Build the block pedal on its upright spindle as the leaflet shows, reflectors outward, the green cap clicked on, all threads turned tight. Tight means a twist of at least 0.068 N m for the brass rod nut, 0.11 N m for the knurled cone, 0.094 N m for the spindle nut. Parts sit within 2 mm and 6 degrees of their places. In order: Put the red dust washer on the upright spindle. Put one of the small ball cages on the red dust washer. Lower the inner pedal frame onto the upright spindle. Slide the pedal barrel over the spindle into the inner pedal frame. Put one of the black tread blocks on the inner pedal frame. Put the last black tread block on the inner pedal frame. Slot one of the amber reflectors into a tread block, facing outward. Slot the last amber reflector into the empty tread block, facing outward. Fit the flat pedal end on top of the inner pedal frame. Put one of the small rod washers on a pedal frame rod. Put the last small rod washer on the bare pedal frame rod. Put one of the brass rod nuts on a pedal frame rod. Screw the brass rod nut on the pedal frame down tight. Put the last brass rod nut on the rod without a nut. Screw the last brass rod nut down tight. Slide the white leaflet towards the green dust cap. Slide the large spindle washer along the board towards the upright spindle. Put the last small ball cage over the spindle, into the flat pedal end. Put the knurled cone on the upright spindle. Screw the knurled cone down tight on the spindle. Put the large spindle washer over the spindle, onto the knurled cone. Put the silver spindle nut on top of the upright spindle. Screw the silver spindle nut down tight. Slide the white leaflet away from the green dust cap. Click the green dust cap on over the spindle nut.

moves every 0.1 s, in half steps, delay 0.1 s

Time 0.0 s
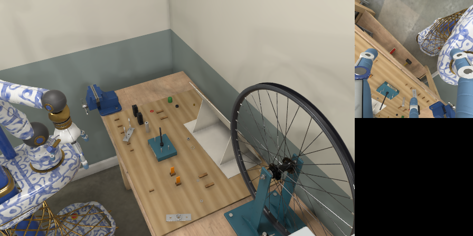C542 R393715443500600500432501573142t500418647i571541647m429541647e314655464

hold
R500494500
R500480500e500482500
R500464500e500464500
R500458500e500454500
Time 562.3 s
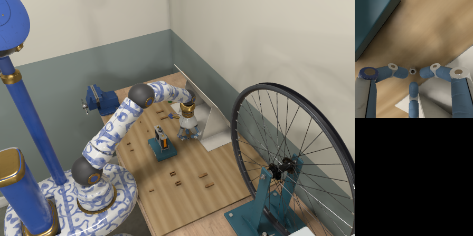C542 R499781529500600500575500566024t500480632i518510632m483510632e457675475

R499510497
R498510499
R500510500
R500512500
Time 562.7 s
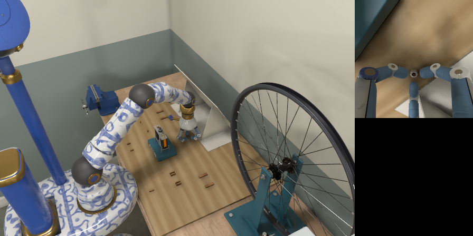C542 R499783528500600500575500566024t500480632i518510632m483510632e458675475

R500512500
R500512500
R500512500
R501510498
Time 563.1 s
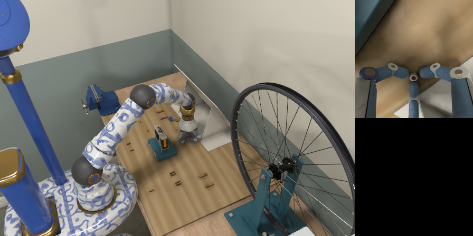C542 R499786528500600500575500566024t500480632i518510632m483509632e458677476

R500498500t500500501i500500501
R500498500
hold
hold
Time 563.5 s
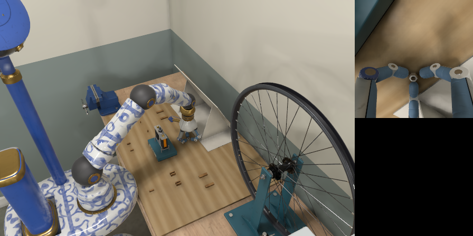C542 R499786529500600500575500566024t500480633i518510632m482510632e458677476

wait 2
Rt500503500i497499500m503499500
Rt500505500i496498500m504498500
R501502498i496498500
Rt500504500i496498500m504498500
Rt500504500i496498500m504498500
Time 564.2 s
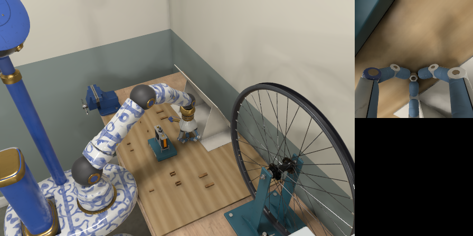C542 R499786528500600500575500566017t500485633i514508632m486508632e458677476

R500502500t500504500i496498500m504498500
Rt500504500i496498500m504498500
Rt500500499i498499499m502499499
Rt500502498i496497497m504497497
hold
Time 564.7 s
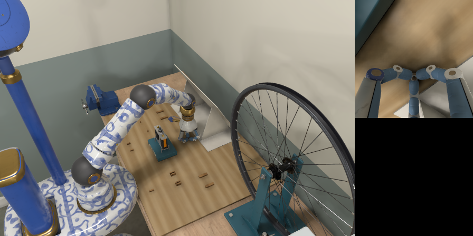C542 R499786528500600500575500566010t500488633i511507633m489507633e458677476

hold
Ri497498498m503498498
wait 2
R498480499
R500456500
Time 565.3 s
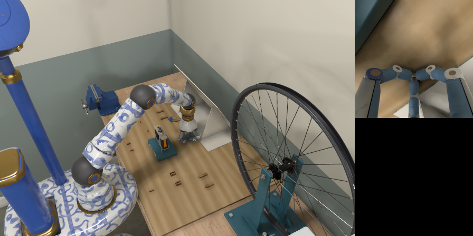C542 R499786528500600500575500566009t500488632i511506632m489506632e458676475

R500426500
R500408500498496499500
R492406498498480499500
R484416496500460500500
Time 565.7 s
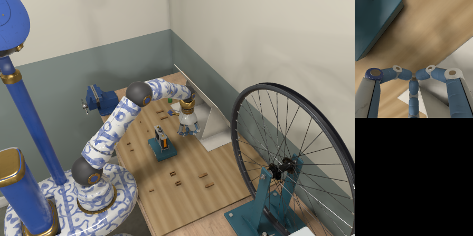C542 R499772528500600500575500567009t500488632i511506632m489506632e455670472

R474432489499440502500
R465448484499426502500
R455462483499420502500
R449468480499418502500
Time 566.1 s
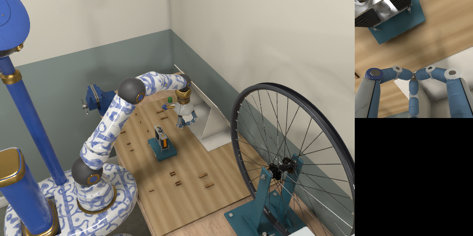C542 R494757526501600500543500590009t500488632i511506632m489506632e450662465

R444472477499418502500
R444474477499420502500
R444476477499420502500
R446476478498420504500
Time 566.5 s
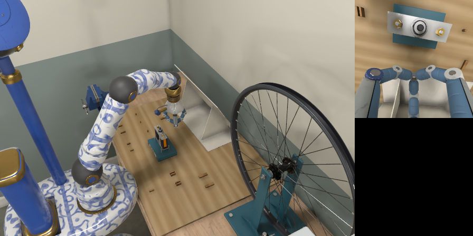C542 R481751521501600500477500597009t500488632i511506632m489506632e444653456

R446476478499420502500
R448476479499422502500
R456480481499434502500
R467486485499452502500
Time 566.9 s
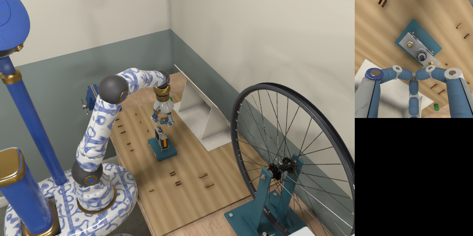C542 R471746517501600500432500574009t500488632i511506632m489506632e439649451

R483492493499474502500
R494496499
hold
hold
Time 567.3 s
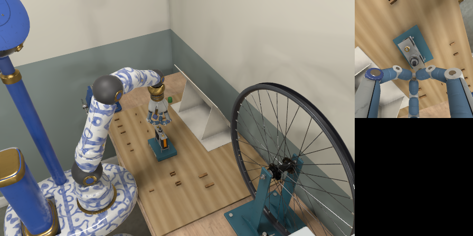C542 R467744515500600500417500556009t500488632i511506632m489506632e436647448

R499502497
R498506495
R499508493
R500508491
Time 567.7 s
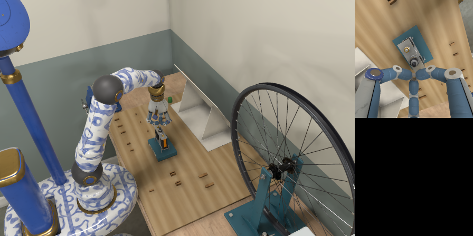C542 R467745515500600500417500556009t500488632i511506632m489506632e436647448

R500508491
R497508492
R497508492
R499506493
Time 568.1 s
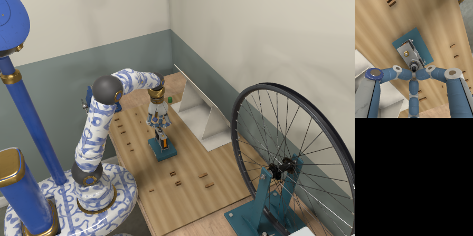C542 R466747513500600500418500557009t500488632i511506632m489506632e436647447

R502506496
R500506500
R500506500
R500504500
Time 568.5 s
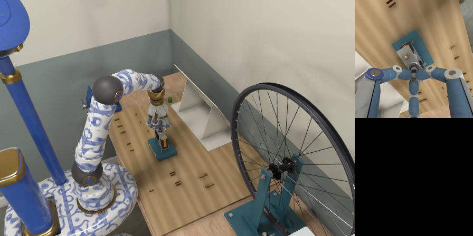C542 R466748512500600500418500557009t500488632i511506632m489506632e436647447

R500504500
R500504500
R498504499
R498504499
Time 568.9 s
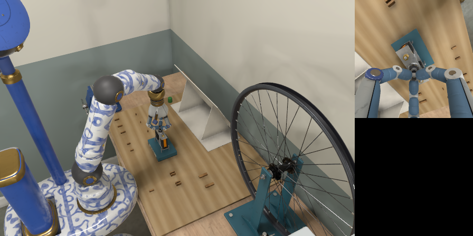C542 R466749512500600500418500557009t500488632i511506632m489506632e437647448

R500504500
R500506500
R500510500
R500510500
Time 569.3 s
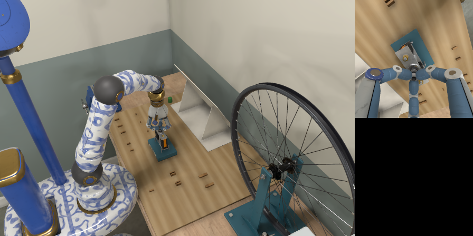C542 R466750512500600500418500557009t500488632i511506632m489506632e437648448

hold
R500498500
hold
hold
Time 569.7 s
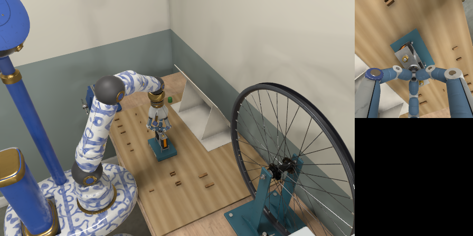C542 R466751512500600500418500557009t500488632i511506632m489506632e437648448

hold
hold
hold
hold
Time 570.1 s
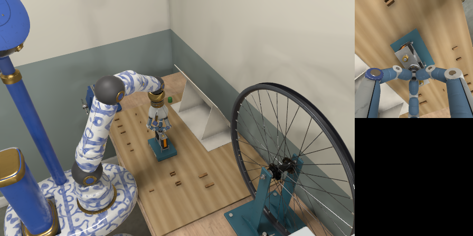C542 R466751512500600500418500557009t500488632i511506632m489506632e437648448

hold
R501500498500502500500t500503498i496498497m505498497
R501500498500512500500t500505496i493496495m507497495
R500500500500546500500m508496495
